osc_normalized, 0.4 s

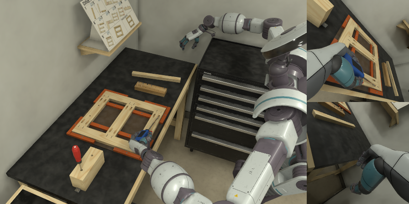R 709 -736 82, 22 -12 -97, 76 64 9, 65, tips 21 15 153, 30 100 155, 6 100 155. L 656 234 88, 5 -97 -25, -91 -15 39, 35, tips 18 -31 153, 29 -86 155, 6 -87 154. Base. Camera 283 1099 1154, 27 -70 -66, -92 -38 3

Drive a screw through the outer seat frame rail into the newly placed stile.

[0.000, 0.000, 0.000, 0.000, 0.000, 0.000, -0.09, 0.000, 0.000, 0.000, 0.000, 0.000, 0.000, 0.000, 0.000, 0.000, -0.002, -0.172, -0.066, -0.006, 0.005, -0.001, 0.66, 0.000, 0.000, 0.000, 0.000, 0.000, 0.000, 0.000, 0.000, 0.000, 0.000, 0.000, 0.000]
